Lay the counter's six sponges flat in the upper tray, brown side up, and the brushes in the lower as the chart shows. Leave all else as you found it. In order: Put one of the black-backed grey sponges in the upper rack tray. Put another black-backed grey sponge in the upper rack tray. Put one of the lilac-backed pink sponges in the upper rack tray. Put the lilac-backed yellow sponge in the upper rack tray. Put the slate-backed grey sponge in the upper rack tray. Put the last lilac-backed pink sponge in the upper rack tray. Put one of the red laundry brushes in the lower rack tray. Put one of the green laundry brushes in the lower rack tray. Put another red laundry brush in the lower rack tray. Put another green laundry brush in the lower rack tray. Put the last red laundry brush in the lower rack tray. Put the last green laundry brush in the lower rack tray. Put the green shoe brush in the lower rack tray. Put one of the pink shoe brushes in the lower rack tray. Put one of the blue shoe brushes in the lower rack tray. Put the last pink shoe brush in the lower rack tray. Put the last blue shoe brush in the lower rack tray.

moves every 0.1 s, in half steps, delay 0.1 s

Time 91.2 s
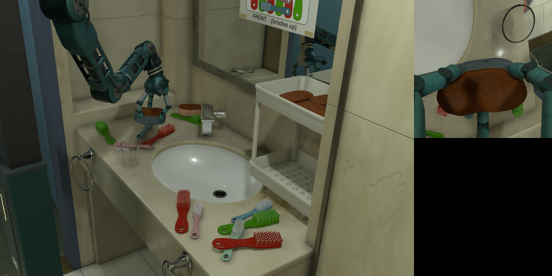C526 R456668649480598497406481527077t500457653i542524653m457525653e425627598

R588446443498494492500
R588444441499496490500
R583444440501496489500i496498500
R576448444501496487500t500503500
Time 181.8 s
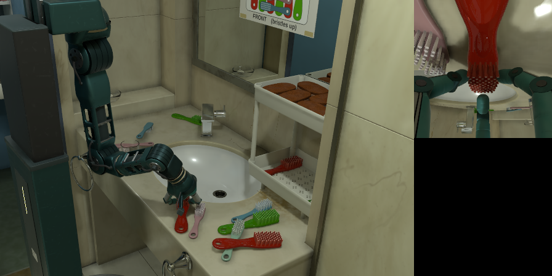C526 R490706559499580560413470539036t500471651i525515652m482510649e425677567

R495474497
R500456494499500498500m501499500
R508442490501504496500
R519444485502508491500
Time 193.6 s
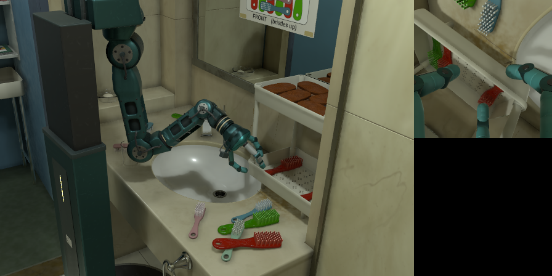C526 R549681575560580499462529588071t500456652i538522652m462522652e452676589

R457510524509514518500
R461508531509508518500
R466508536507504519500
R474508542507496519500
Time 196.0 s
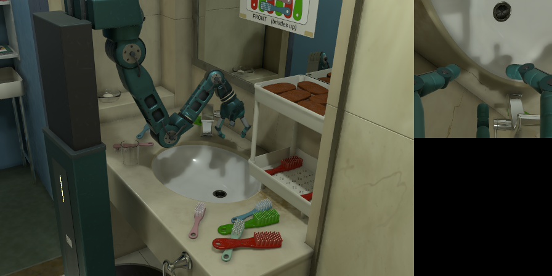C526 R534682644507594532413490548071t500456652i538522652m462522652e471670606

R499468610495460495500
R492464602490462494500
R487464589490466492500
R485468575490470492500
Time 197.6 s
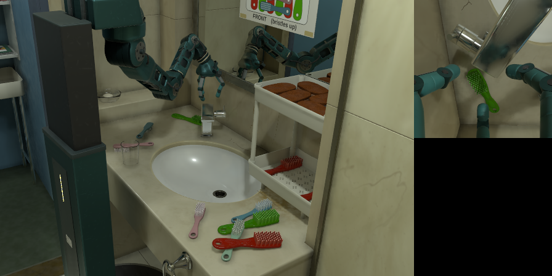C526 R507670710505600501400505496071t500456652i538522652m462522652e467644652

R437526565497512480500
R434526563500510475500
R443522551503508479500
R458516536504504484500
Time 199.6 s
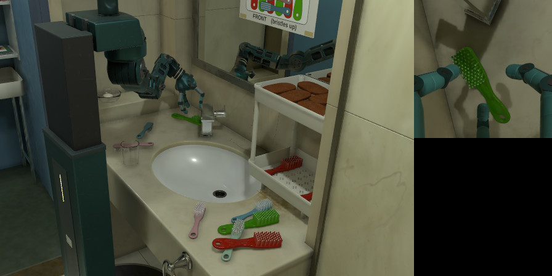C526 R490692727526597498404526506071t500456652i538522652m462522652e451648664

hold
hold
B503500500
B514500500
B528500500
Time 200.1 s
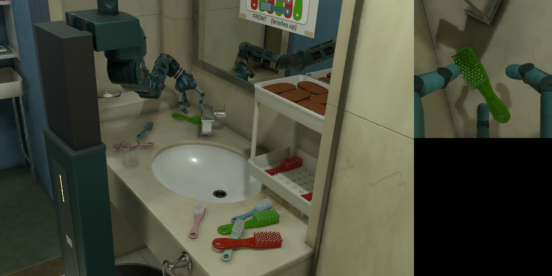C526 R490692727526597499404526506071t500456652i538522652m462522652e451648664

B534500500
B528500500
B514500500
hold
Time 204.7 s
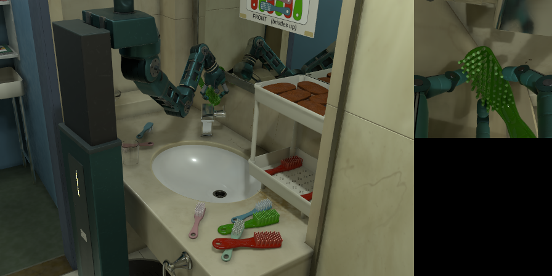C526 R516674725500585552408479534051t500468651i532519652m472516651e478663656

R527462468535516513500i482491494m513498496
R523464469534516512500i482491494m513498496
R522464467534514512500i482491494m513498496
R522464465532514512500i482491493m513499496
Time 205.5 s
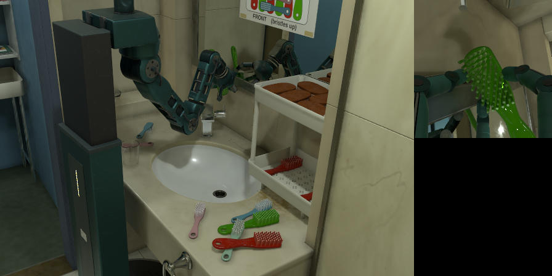C526 R526656711505549587424445535051t500468651i532519652m472516651e486673639

R523462463530520513500i482491494m513499496
R523460461531522514500i482491494m513500496
R523460461531522516500t500503499i482491494m513500497
R522458459533522516500i482491494m513500497
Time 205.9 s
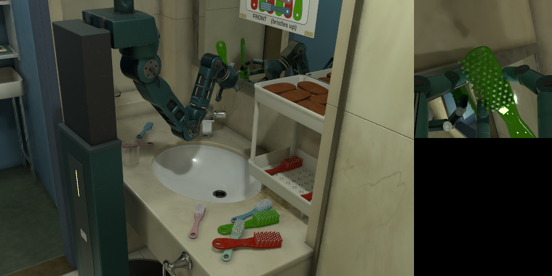C526 R531647703516528595436430532051t500468651i532519652m472516651e488676632

R522458459533522516500i482491494m513500497
R523456456533522516500i482491493m513500496
R523456456533524516500i482491493m513500496
R520460459531522516500i482491493m513500496
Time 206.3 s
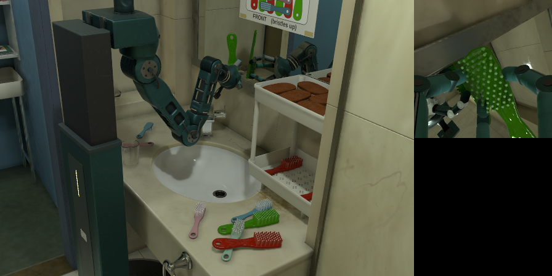C526 R537637693530507595450416522051t500468651i532519652m472516651e489678626

R518464466529518515500i482491494m513501497
R512476476519512509500i482491494m513501497
R505490488509504504500i482491494m513501497
Ri482491494m513501497
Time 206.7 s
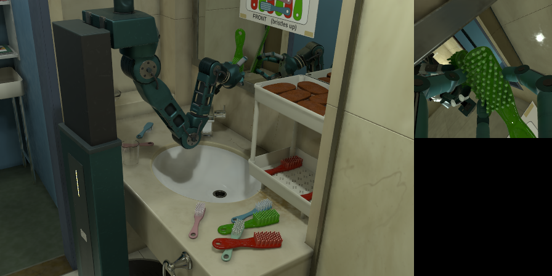C526 R540630687541494591460409512051t500468651i532519652m472516651e489679623

Ri482491494m513501497
R501500502t501503500i482491494m513501497
R501496502i482491494m513501497
R500482500i482491494m513501497e501482502
R500464500t501503499i482491494m513501497e501464502
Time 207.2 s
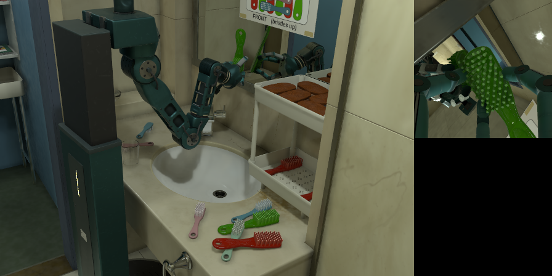C526 R540630687540493591460409511052t500468651i532519652m472516651e490679622

R500452500t501503499i482491494m513501497e503454503
R498450501t501503499i482491494m513501497e506452507
R498454501t501503499i482491494m513501497e503456503
R500464500t501503499i482492493m513501497e496462499
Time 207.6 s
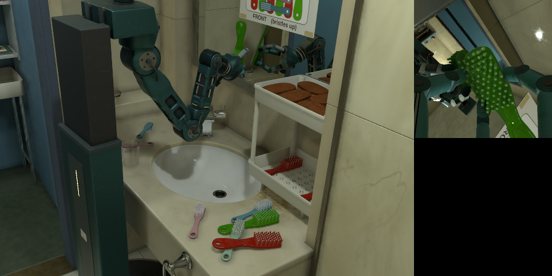C526 R540621687540493591460409511052t500468651i532519652m472516651e491670623

R500478500t501503499i482492493m512501497e490472492
Rt501503499i482492493m512501497
Rt501503499i482492494m512501497
Rt501503499i481492494m513501497
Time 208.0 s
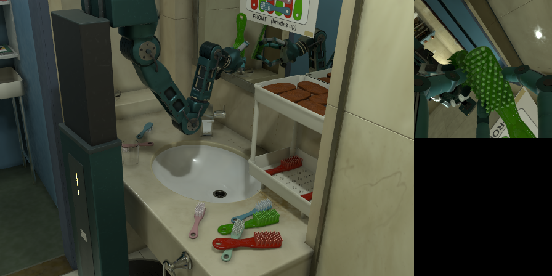C526 R540615687540493591460409511052t500468651i532519651m472516651e489664622

Rt501503499i481492494m513501497
Rt501503499i482492494m512501497
R502498493503502505500t501503499i481492493m512501497
R508500483510504514500t501503499i481492493m512501497
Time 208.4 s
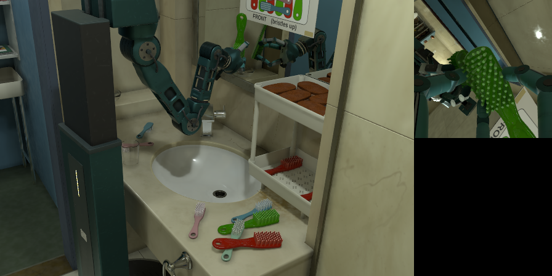C526 R540616687540493591460409511052t500468651i532519651m472516651e489665622

R515500471514504523500t501503499i481492493m512501497
R522500459521506532500t501503499i481492494m512501497
R526498451524508537500t501503499i482492494m512501497
R526500450525508541500t501503499i481492493m513501497
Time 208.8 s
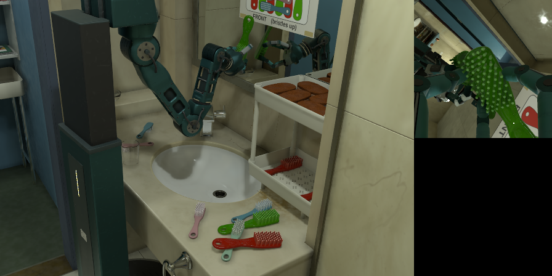C526 R543615681545490589475403502052t500468651i532519651m472516651e491665618

R524498450527508540500t501503499i481492493m513501497
R523496448528510542500t501503499i481492493m512501497
R523492446528510542500t501503499i481492493m512501497
R522486442527508540500t501503499i482492494m512501497
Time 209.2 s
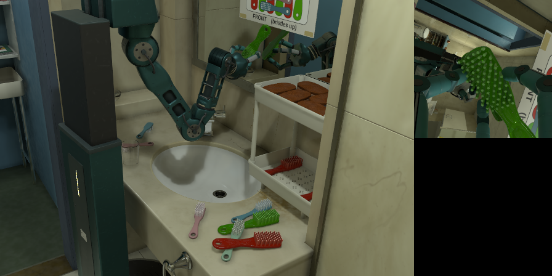C526 R549615670555488583506402482052t500468651i532519651m472516651e494665611

R519484441529508540500t501503499i482492494m513501497
R519482439527508540500t501503499i481492493m513501497
R516478438525506541500t501503499i481492493m513501497
R515476434525506541500t501503500i481492494m513501498
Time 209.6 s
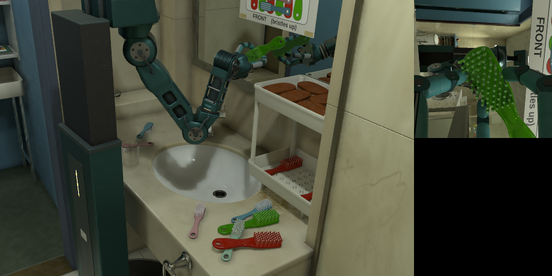C526 R553612657563490577533414461052t500468651i532519651m472516651e498664603

R515476432524506541500t501502500i481492494m513501498
R514476430522506542500t501503499i481492493m513501497
R514476430519506540500t501503499i481492493m513501496
R514478430517504539500t501503499i481492493m513501496
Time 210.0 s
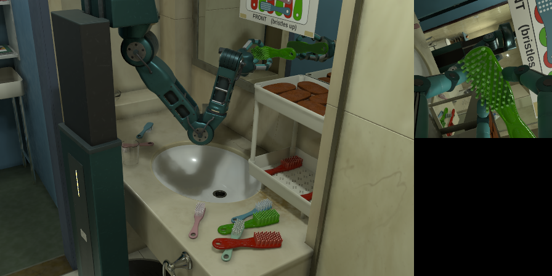C526 R557607641569497572555436446052t500468651i532519651m472516651e505659592

R514478430516504535500i481492494m513501497
R512478428513504534500t501503499i481492494m513501497
R510480429512504530500t501503499i481492494m513501497
R510480431512502528500t501502499i481492493m513501497
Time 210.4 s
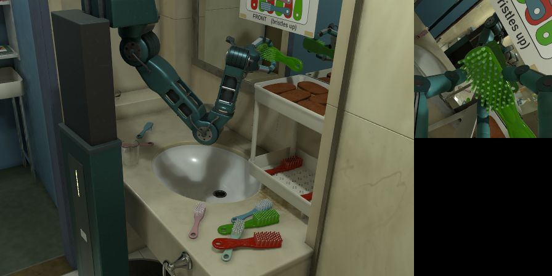C526 R560602626570509570567460438052t500468651i532519651m472516651e510653580

R511484439508502523500t501502499i481492493m513501497
R508488452507502517500i481492494m513501497
R503492472505502509500t501503500i481492494m513501497
R501496489501500504500t501503500i481492494m513501497
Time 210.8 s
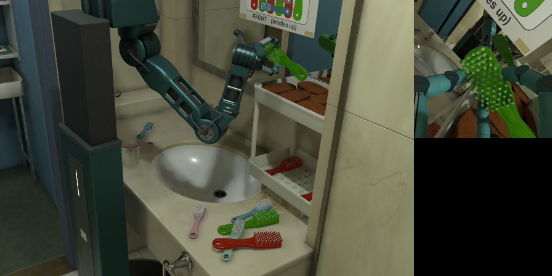C526 R561599612569516570572477435052t500467651i532519651m472516651e512647571

Rt501503500i481492494m513501497
Rt501503499i481492493m513501497
Rt501503499i481492493m513501497
R492500488501504502500t501503499i481492493m513501497
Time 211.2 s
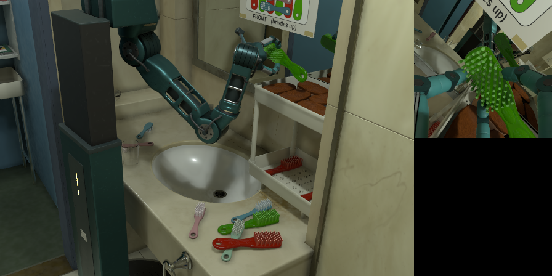C526 R562599611569517570572479434052t500468651i532519651m472516651e512646569

R484500465500508506500t501502499i481493494m513501497
R474500441500512515500t501502499i481493494m513501497
R464502421499516521500t501502499i481493493m513501497
R464510419502516524500t501503499i481493493m513501497
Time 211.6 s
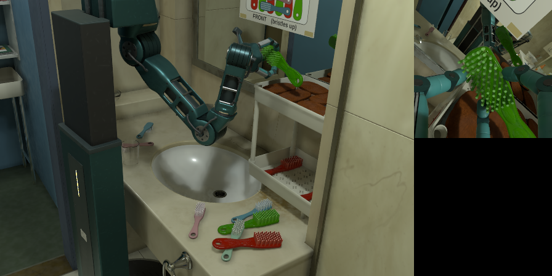C526 R558599602572523565569484429052t500467651i532519651m472516651e510646564

R471520429509512527500t501503499i481493493m513501497
R481528443516508529500t501503500i481493494m513501497
R486534454520504530500t501502500i481493494m513501497
R489540459522502529500t501502500i481493494m513501497
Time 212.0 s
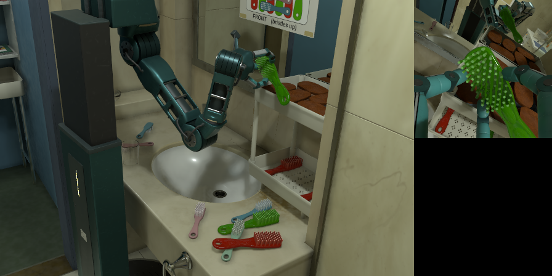C526 R552604587572532562564504424052t500468651i532519651m472516651e503646555

R490542461524502529500t501503499i481493494m513501497
R488542462525502531500t501503499i481493494m513501497
R488544464527500530500t501503499i481493494m513501497
R489546466526502528500t501502499i481493494m513501497
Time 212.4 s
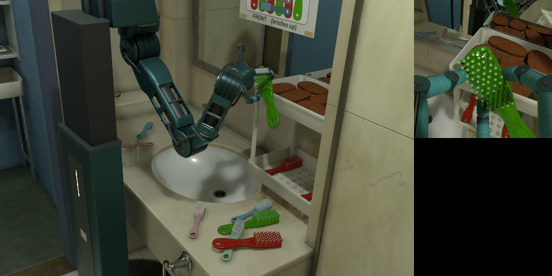C526 R549613579565535568559532426052t500468651i532519651m472516651e496652554

R489548468526504528500t501502499i481493494m513501497
R492548469524504529500t501502499i481493493m513501497
R493548473524504529500t501502500i481493494m513501497
R496550476522504529500t501502500i481493494m513501497
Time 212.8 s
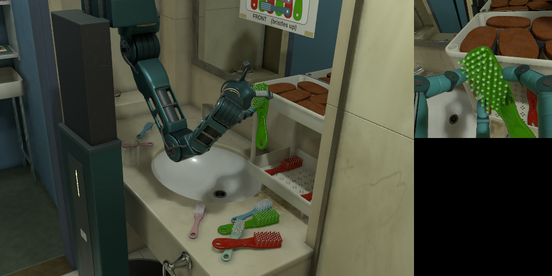C526 R547624572559534573548558434052t500467651i532519651m472516651e489657556

R498552478522504529500t501503500i481493494m513501497
R502554483523504531500t501503499i480493493m513501497
R507556488521504532500t501503499i481493493m513501497
R512554492521504532500t501502499i481493494m513501497
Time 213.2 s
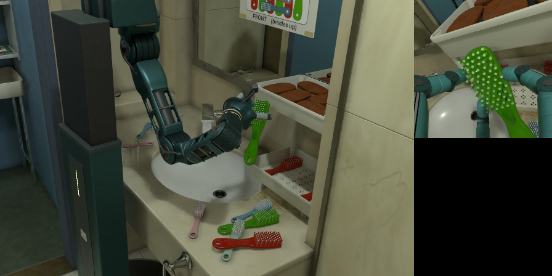C526 R546635568553533578531578446052t500468651i532519651m472516651e485660558

R520550499518504530500t501502499i481493494m513500497
R533550508519504532500t501502499i481493493m513500497
R546554517523504537500t501502499i481493493m513501497
R556556524525506539500t501502500i481493494m513501497
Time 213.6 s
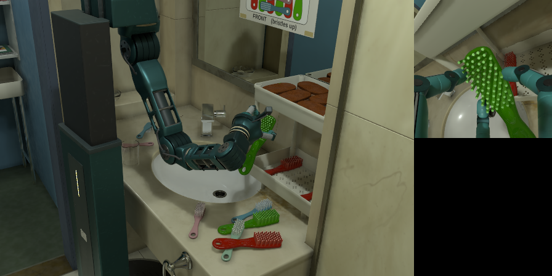C526 R552647568547533582509591459052t500467651i532519651m472516651e484662561

R562554529525506539500t501502500i481493494m513500497
R565546532520506536500t501503500i481493494m513500497
R565536534513504534500t501503499i481493494m513500497
R571526539508504531500t501503499i481493494m513500497
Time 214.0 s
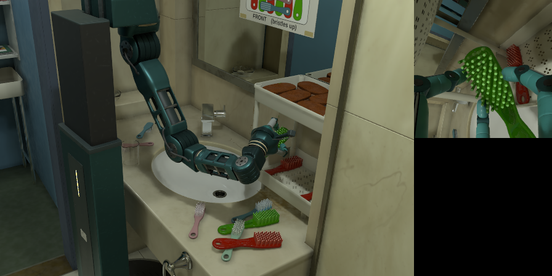C526 R565658575540531586481595475052t500468651i532519651m472516651e489662564

R578518543504504530500t501502499i481493494m513501497
R578514545497504528500t501502499i481493494m513501497
R575510546492504525500i481493494m513501497
R568512544489506520500t501502500i481493494m513500497
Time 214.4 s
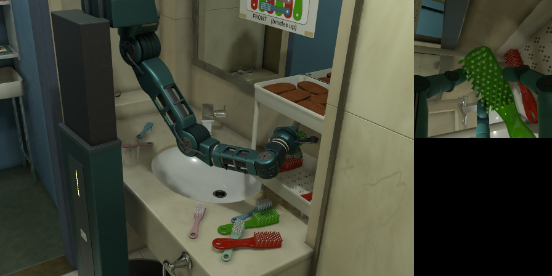C526 R581662584534537586460589477052t500467651i532519651m472516651e498657566

R559522542485506512500t501502500i481493494m513500497
R548536539479504506500t501502500i481493494m513500497
R536548534471502501500t501503499i481493493m513501497
R524556529468496503500t501503499i481493493m513501497
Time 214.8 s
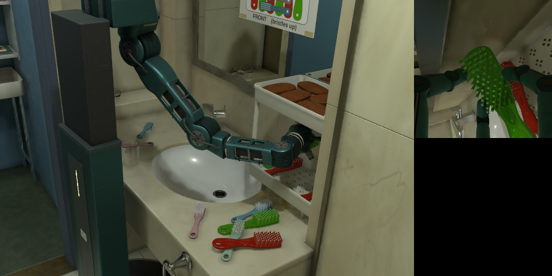C526 R593669593532551580452581468052t500467651i532519651m472516651e506652570

R514560523466492505500t501503499i481493494m513500497
R505554519467490507500t501502499i481493494m513500497
R500546515469488508500t501502499i481493494m513500497
R499538511472488510500i481493494m513500497
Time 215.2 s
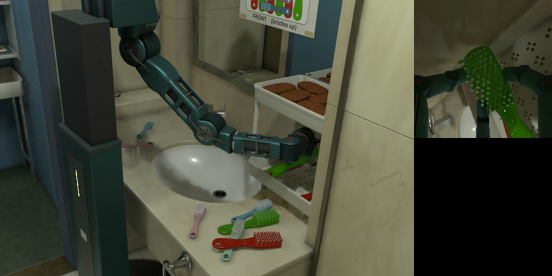C526 R595682597525570567451569446052t500467651i532519651m472516651e511650574

R499532511476488511500t501502500i481493494m513500497
R499526511478490510500t501502500i481493494m513500497
R499524513479492508500t501502500i481493494m513500497
R501524510481492507500t501503499i481493494m513500497
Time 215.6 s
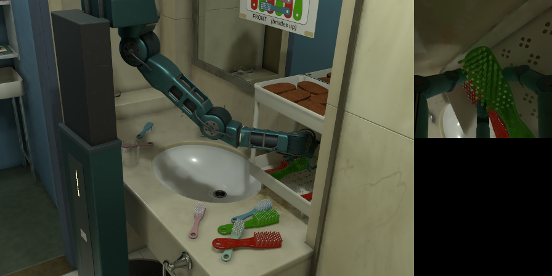C526 R595690599514583555452554431052t500467651i532519651m472516651e515646576

R501522510483494507500t501503499i481493494m513500497
R500518508486496508500t501503499i481493494m513500497
R499516504489496507500t501502499i481494494m513500497
R499512502495498505500t501502499i481494494m513500497
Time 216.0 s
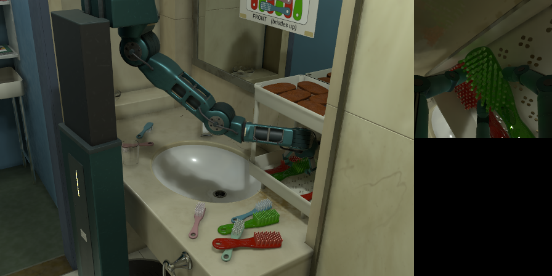C526 R595695601507589545452543423052t500467651i532519651m472516651e519643579

Rt501503499i481494494m513500497
R500500500t501503499i481494494m513500497
Rt501503499i481494494m513500497
Rt501503499i481494494m513500497
Rt500501500i490497498m506500499
Rt500499500i499500500m501500500
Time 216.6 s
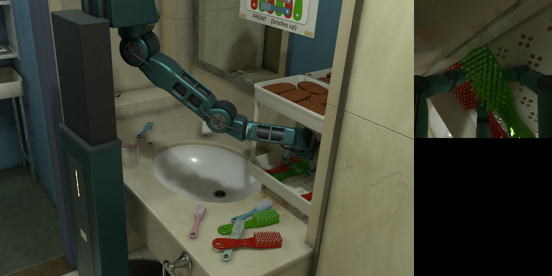C526 R594696601505590544452541422052t500467651i532519651m472516651e520641579

Ri501500500m499500500
Rt500498500i501500500m498501500
Rt500498500i501500500m498501500
Rt500497500i501501500m498501500
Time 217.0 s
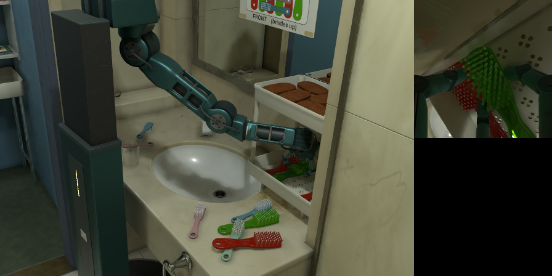C526 R594696601505590544452541422056t500466651i535520652m470517651e520641579

Rm498501500
Rt500498500m498501500
Ri500500499
Rt500498501i499500500m498501501
R497498497t500497501m497501501
R494496491i500500501
